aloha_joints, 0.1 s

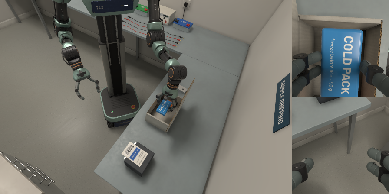R joints -23 13 128 18 -59 83, 448 -230 170, 68 18 -71, 26 -97 0, 78, tips 0 -48 145, 12 47 147, -12 47 147. L joints 35 -5 65 5 -91 43, 628 159 139, 14 -16 -98, -77 -64 -1, 53, tips 0 36 145, 12 -34 146, -12 -34 147. Torso joints 881. Base. Camera 1029 -156 882, -53 25 -81, 33 94 7
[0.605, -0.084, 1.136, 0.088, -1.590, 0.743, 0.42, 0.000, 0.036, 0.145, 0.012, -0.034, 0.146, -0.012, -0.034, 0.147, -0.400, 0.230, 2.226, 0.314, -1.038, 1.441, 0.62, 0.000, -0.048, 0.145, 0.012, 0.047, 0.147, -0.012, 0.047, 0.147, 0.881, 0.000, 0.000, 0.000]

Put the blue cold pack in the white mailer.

[0.607, -0.082, 1.117, 0.089, -1.574, 0.740, 0.30, 0.000, 0.025, 0.144, 0.012, -0.025, 0.145, -0.012, -0.025, 0.145, -0.400, 0.231, 2.226, 0.314, -1.037, 1.441, 0.62, 0.000, -0.048, 0.145, 0.012, 0.047, 0.147, -0.012, 0.047, 0.147, 0.881, 0.000, 0.000, 0.000]
